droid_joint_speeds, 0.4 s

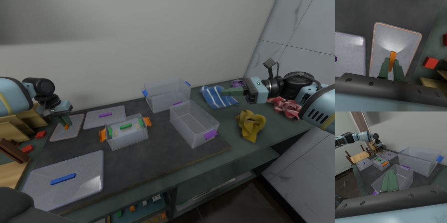R joints 113 33 -83 60 -23 64 -80, 651 -94 234, 0 97 -26, 100 -1 0, 0. L joints 123 70 -108 66 97 -78 24, 505 615 37, 0 0 -100, -50 87 0, 13. Torso joints 390. Base. Camera 203 20 483, 74 18 -65, 24 -97 0

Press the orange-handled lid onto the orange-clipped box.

[0.00, 0.00, 0.00, 0.00, 0.00, 0.00, 0.00, 1.00, 0.03, 0.01, 0.02, 0.02, -0.01, -0.04, -0.01, 1.00, 0.000, 0.000, 0.000, 0.000]
